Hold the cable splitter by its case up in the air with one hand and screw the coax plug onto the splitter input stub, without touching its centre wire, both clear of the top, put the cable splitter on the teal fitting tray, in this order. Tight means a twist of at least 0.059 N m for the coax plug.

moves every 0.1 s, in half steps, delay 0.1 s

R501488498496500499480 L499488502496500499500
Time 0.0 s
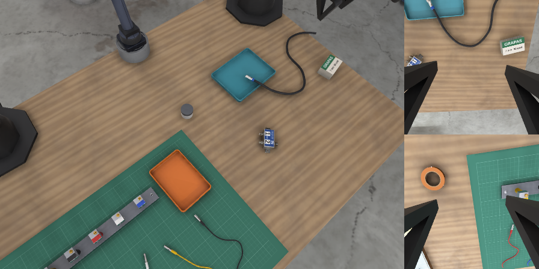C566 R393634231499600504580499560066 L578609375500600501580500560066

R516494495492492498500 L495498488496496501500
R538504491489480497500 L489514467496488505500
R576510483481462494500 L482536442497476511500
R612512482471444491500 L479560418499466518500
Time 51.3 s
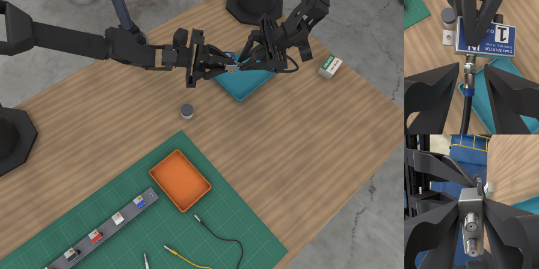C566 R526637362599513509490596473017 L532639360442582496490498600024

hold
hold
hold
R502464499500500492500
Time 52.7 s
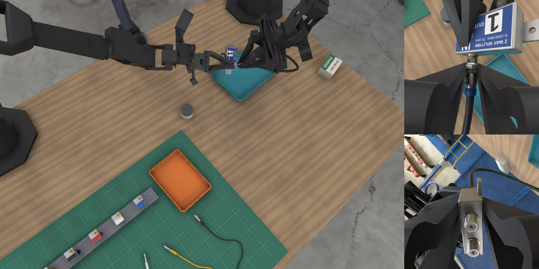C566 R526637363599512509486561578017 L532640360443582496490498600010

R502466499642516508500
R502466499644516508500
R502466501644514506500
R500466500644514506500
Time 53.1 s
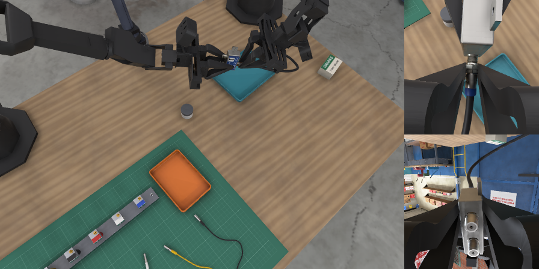C566 R526636362599512509493486599017 L532640360443582496490498600010

R500466500644514508500
R499466502642514508500
R499466502642514508500
R499464502642514508500
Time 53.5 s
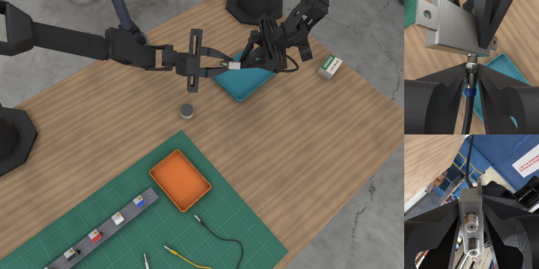C566 R526637362599512509505419558017 L532640360443582496490498600010

R499464504642514508500
R501464504643514506500
R501464502643516506500
R501464502643516506500
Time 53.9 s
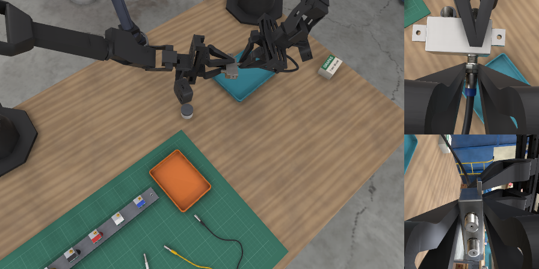C566 R526637362599513509514403482017 L532640360443582496490498600010

R501464502643516506500
R501462502643516506500
R501462502643516506500
R501462502643516506500
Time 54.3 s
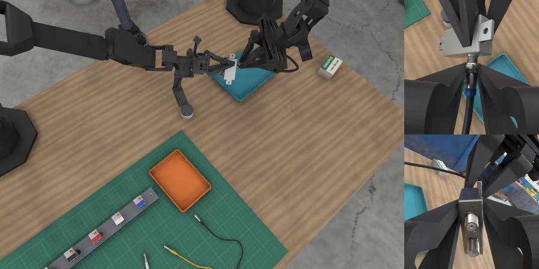C566 R526637362599513509514446417017 L532639360443582496490498600010

R501462502643516506500
R502462501620512503500
R502462501578508499500
hold
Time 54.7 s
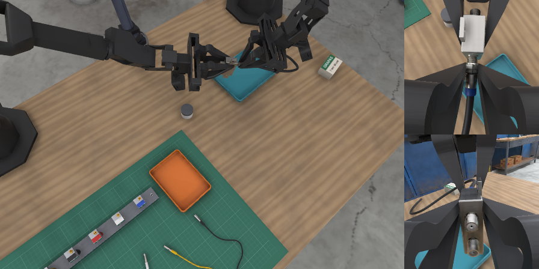C566 R526637362599513509507516402017 L532639360443582496490498600010

hold
L499482496494500500514
hold
hold
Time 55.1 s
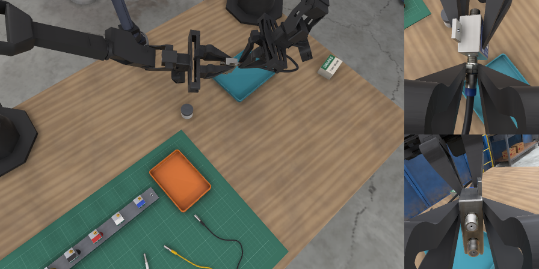C566 R526637362599513509506525403017 L532639360443582496490498600017

hold
R501462498496500493500
R500462500460496488500
R502462501415490485500 L501482498496500501500
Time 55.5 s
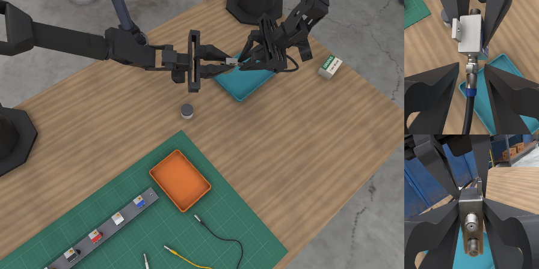C566 R526637363599513509506523403017 L532639360443582496490498600024

R502462501381486480500
R502462501366486480500
R502462501362484479500
R502462501362486479500
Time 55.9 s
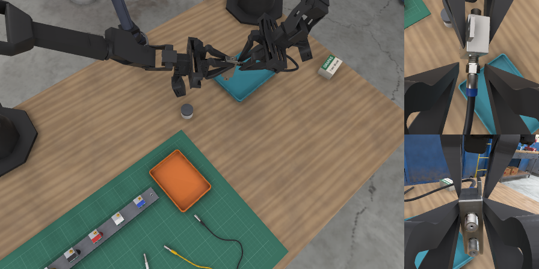C566 R526637363599513509513459410017 L532639360443582496490498600024

R502462501362484479500
R502462501362484479500
R502462501360484478500
R502464501360486480500
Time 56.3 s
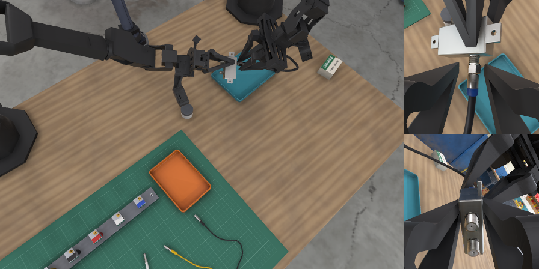C566 R526637363599512509515411458017 L532639360443582496490498600024

R502464501360486480500
R502464501360486480500
R501462502362484479500
R501462504362484479500
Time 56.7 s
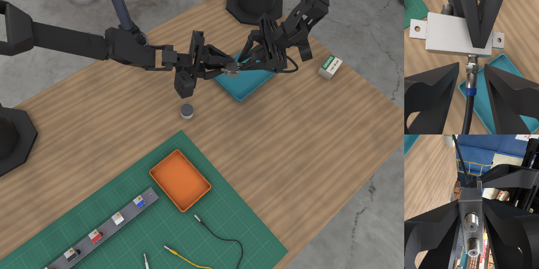C566 R526637362599513508508411545017 L532639360443582496490498600024

R501462504362484479500
R499462502360484480500
R499462502360484480500
R499464504360484480500
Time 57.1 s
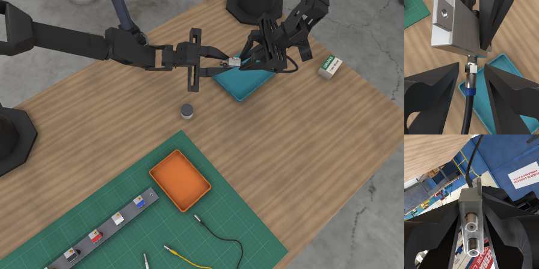C566 R526637362599512509497460592017 L532639360443582496490498600024

R499464504360484480500
R499464504362484481500
R499464502362484481500
R499464502362484481500
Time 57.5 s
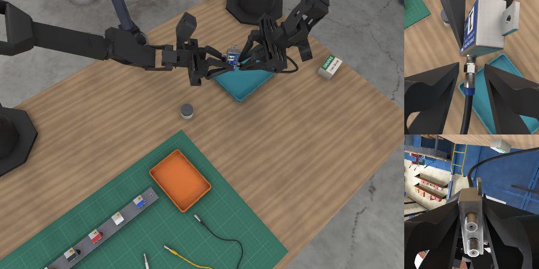C566 R526637362599513509486547587017 L532639360443582496490498600024

R499462502360484480500
R499462502360484480500
R499462502362484481500
R499462502370484481500
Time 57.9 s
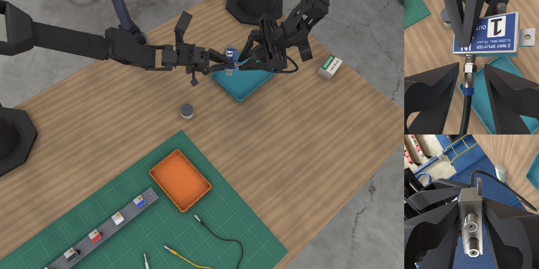C566 R526637362599513509486596525017 L532639360443582496490498600024

R501462502407488484500
hold
hold
R500462500496500493500
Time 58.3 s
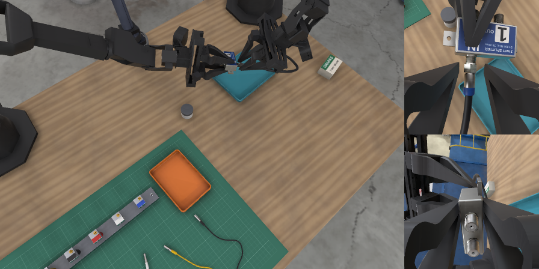C566 R526637363599513509490596474017 L532639360443582496490498600024

hold
hold
hold
L501482498496500501476
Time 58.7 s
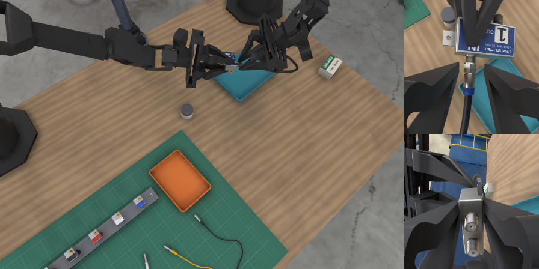C566 R526637362599513509490596473017 L532639360443582496490498600024

hold
hold
hold
R502462499509500492500
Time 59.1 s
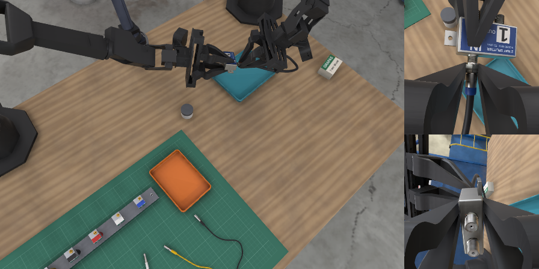C566 R526637363599513509490596473017 L532639360443582496490498600011

R502462499545504497500
R502462499587510501500
R501464498620514503500
R501464498634516505500
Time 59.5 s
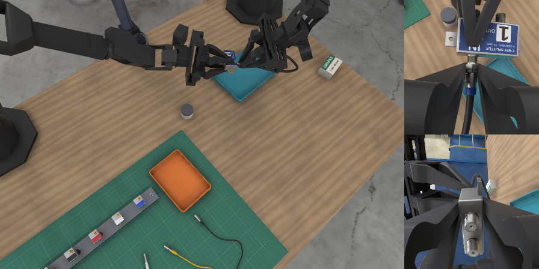C566 R526637363599513509487599499017 L532639360443582496490498600010

R501464498640516507500
R501464498640516507500
R501466498642516508500
R501466498642516508500
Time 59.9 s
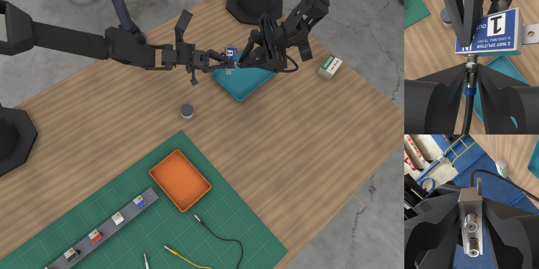C566 R526637363599512509485571569017 L532639360443582496491498600010

R501466498642516508500
R502466501640516507500
R502466501640516507500
R502466501642514508500
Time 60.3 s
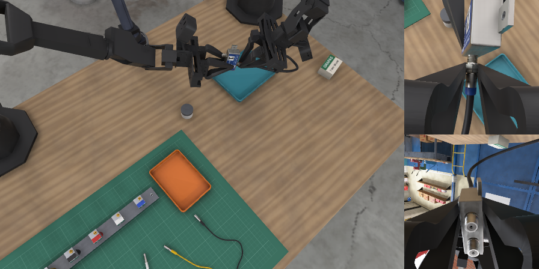C566 R526637363599512509491500600017 L532639360443582496491498600010

R502466501642514508500
R501466502640514507500
R499466502638514506500
R499464504640514507500
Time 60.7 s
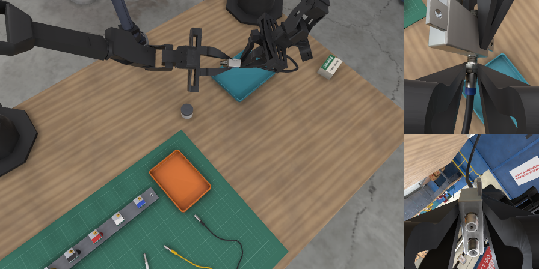C566 R526637362599512509501436577017 L532639360443582496491498600010

R499464504640514507500
R499464504640514507500
R499464504638514506500
R501462504639514505500
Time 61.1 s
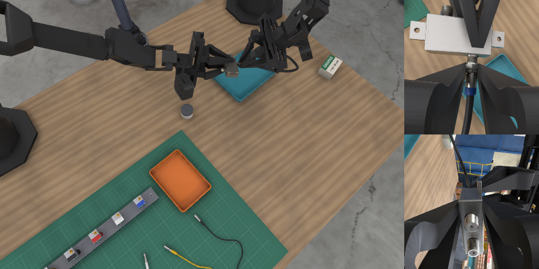C566 R526637362599513509513401500017 L532639360443582496490498600010

R501462504639516505500
R501464504639516505500
R501464504639516505500
R501464504632514505500
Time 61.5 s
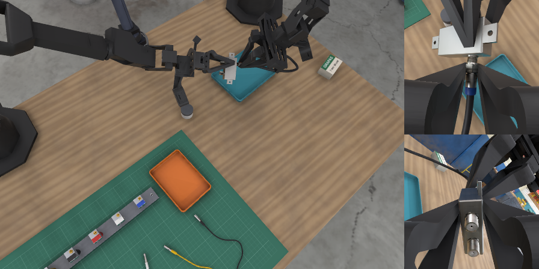C566 R526637362599513509515430430017 L532639360442582496490498600010

R501464504598510501500
R501464502557506497500
hold
hold
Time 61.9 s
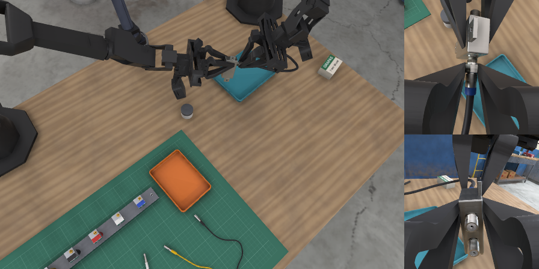C566 R526637362599513509512473405017 L532639360442582496490498599011

hold
hold
L501484496494500500511
hold
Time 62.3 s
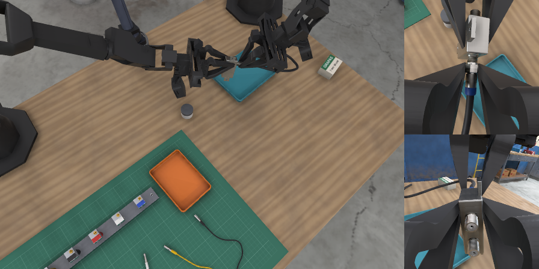C566 R526637362599513509512474404017 L532639360442582496490498599012

R501466502504500493500
hold
R501466502478496491500 L501484498494500500540
R499466502435492487500 L501484498494500500540
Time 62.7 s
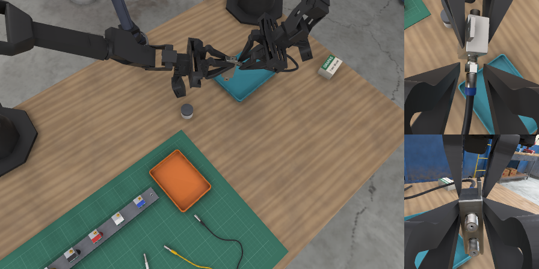C566 R526637362599512509512474404017 L532639360442582496490498600031

R499466502395488483500 L501484498496500501535
R500466500370486481500
R500466500362484481500 L502480501494500498500
R500466500360484480500 L502476507495500496500
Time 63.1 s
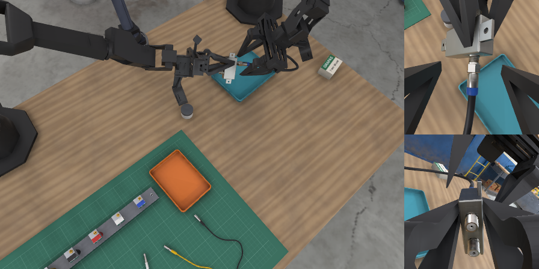C566 R526637363599512509515421441017 L532639360442582496491498600066

R500466500360484480500 L503472511494500494500
R500466500358484480500 L502470515494500492500
R501466498358484480500 L499468516492502491500
R501466498358484480500 L497470516492502491500
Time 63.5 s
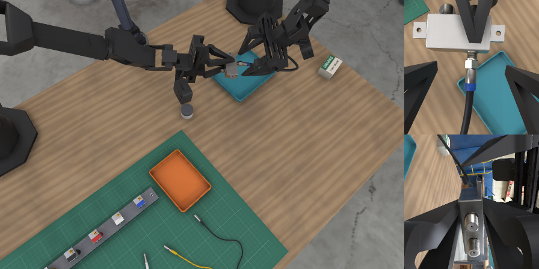C566 R526637363599512509510402518017 L532639361446584496490498600066

R501466498360486480500 L498474514494502494500
R501466498358486480500 L497474510
R501466498360486480500
R501466498360484480500
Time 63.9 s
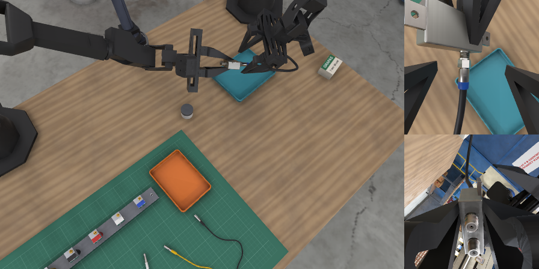C566 R526637363599512509499445584017 L533639362448585497491498600066

R501464498360484480500
R500464500360484480500
R501464498358486480500
R501464498358486480500
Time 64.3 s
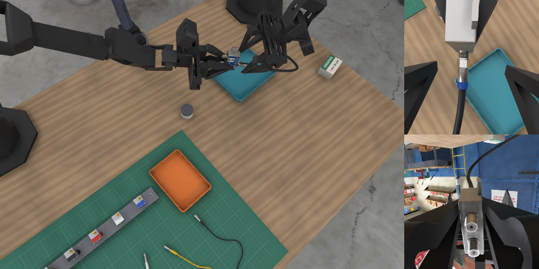C566 R526637363599512509488522597017 L533639362448585497491498600066

R501464498360486480500
R500464500360484480500
R500464500360484480500
R500464500360484480500
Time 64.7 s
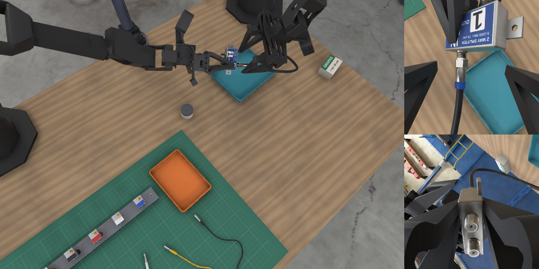C566 R526637362599512509485580558017 L533639362448585497491498600066

R500464500384488482500
R500464500427492486500
hold
hold
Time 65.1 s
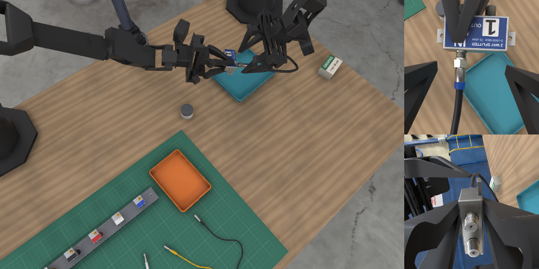C566 R526637362599512509488599499017 L533639362448585497491498600066

hold
hold
L491478502496500499500
L485482502501500498500
L477484499505502497500
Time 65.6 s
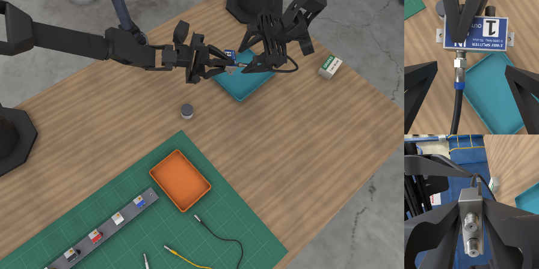C566 R526637362599512509488599498017 L532639363448585497491498600066

L473486494505502497500
L471488491
L471490491
L475490492
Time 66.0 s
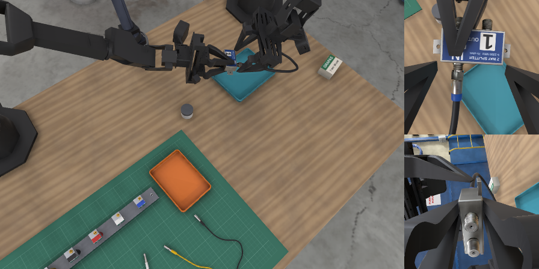C566 R526637362599512509488599498017 L529638363449586500491494599066

L480490492
hold
L491490489496500501460
L495490490496498501460
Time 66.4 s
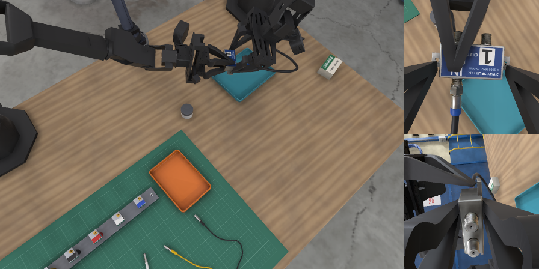C566 R526637362599512509488599498017 L526638363449586502492493599066

L497490491496498501460
L496490493496498501460
L496490493496498501490
L496490493496500501490
L496490493498500501490
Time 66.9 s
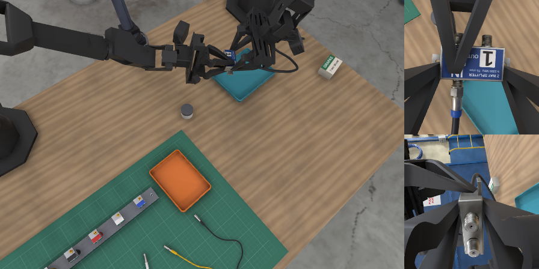C566 R526637362599512509488599498017 L526638362449586501492493599054

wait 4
R499462502502500492529
hold
hold
hold
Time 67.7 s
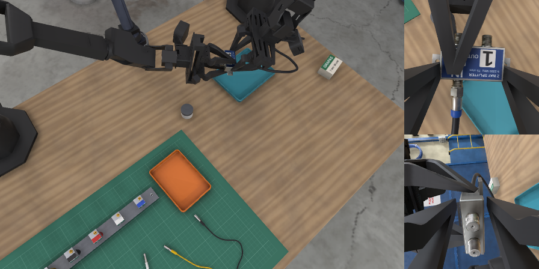C566 R526637362599512509488599498038 L526639362449586502492493599054

hold
hold
R493458502
R483450501
R466444500503500490500 L504488499496500501500
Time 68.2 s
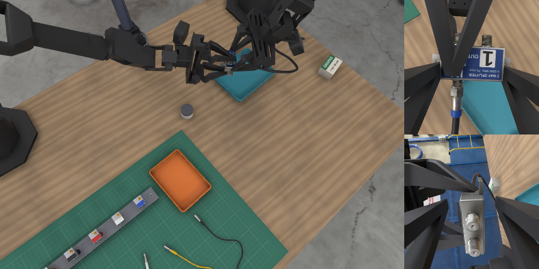C566 R526637362599513509487599498046 L526639362449586502492493599054

R451432498 L519488506494500500500
R439422494 L538496518492506498500
R434422490 L552510535490514493500
R436428485 L554526548489524488500
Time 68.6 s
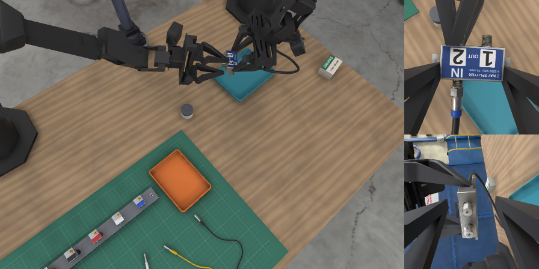C566 R519637362599514508487599497046 L529641364450587503494493600054

R442434478 L546548554490530486500
R453438475 L534568552493532488500
R464440474 L521580548495532488500
R476442476 L512582541498526491500
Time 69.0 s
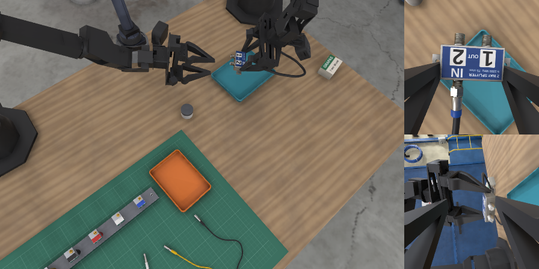C566 R511636359599513509487599497046 L536651372457590508510495599054

R485444481 L505582531499518496500
L500572521
L499558510
L499538504
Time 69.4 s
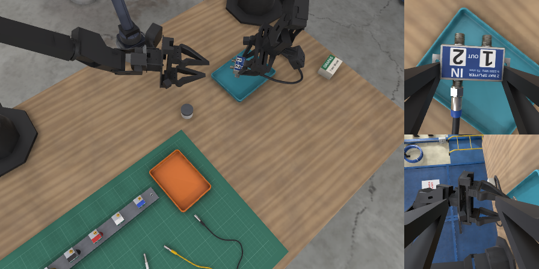C566 R509635357599513509487599497046 L537663376460591512519496598054

L498522501
hold
hold
hold
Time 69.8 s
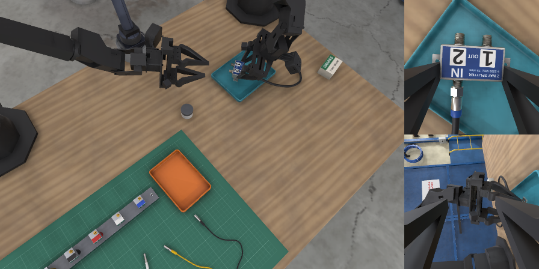C566 R509635357599513509487599497046 L537666377460591512519495598054

L498506499
L498514499
L498522501
L498526501
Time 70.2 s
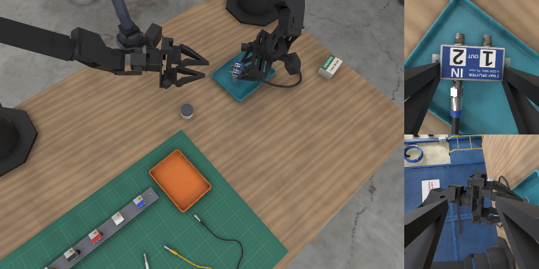C566 R509635357599513509487599497046 L537668377460591512520495598054

L498528501
L498526501
L498520501
L498516501
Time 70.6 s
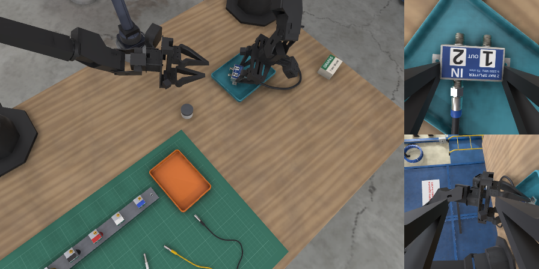C566 R509635357599513509487599497046 L537672377460591512520496598054

hold
hold
hold
hold
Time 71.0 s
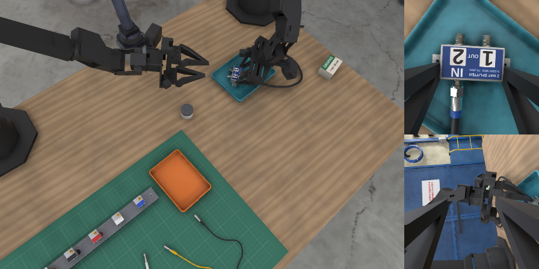C566 R509635357599513509487599497046 L537673377460591512519496598054

L498502501500500500512
hold
hold
hold
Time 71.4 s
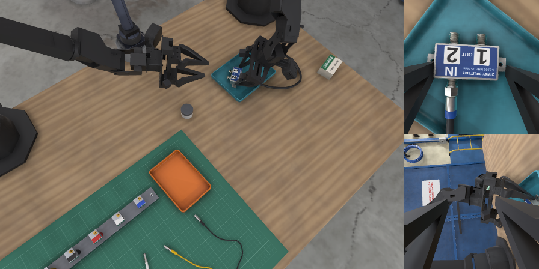C566 R509635357599513509487599497046 L537673377460591512519496598066

L498496499
L502470494498500501500
L507434490496500501500
L518384482491498502500
L528338475485498500500
